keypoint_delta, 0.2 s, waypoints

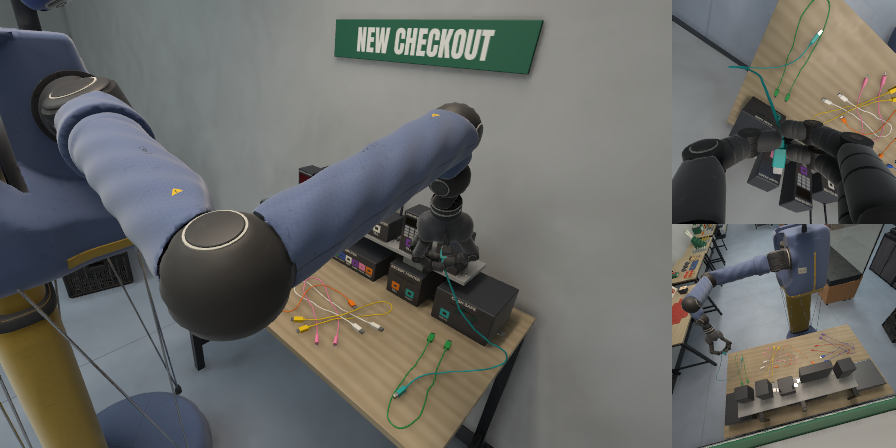R 275 439 698, 22 92 32, -96 14 25, 0, tips 0 -14 159, 15 4 160, -15 13 161. Base. Camera 787, 3 45 89, 100 -6 0

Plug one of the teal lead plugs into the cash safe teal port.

R518557539481512478490509478t500505497i500496498m500496498 B500500500
